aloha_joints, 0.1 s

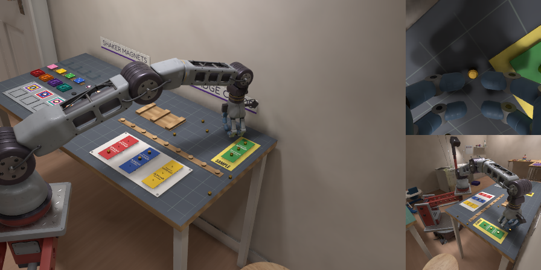R joints 69 66 38 0 76 105, 588 -726 812, -1 1 -100, -99 -11 0, 16, tips 18 -16 131, 18 16 131, -18 16 131, -18 -15 131. Torso joints 300. Base. Camera -576 -355 1657, 80 -17 -58, -18 -98 5
[1.208, 1.154, 0.662, -0.003, 1.333, 1.824, 0.13, 0.018, -0.016, 0.131, 0.018, 0.016, 0.131, -0.018, 0.016, 0.131, -0.018, -0.015, 0.131, 0.300, 0.000, 0.000, 0.000]

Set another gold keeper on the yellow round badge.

[1.208, 1.152, 0.664, -0.003, 1.327, 1.822, 0.13, 0.018, -0.016, 0.131, 0.018, 0.016, 0.131, -0.018, 0.016, 0.131, -0.018, -0.016, 0.131, 0.300, 0.000, 0.000, 0.000]
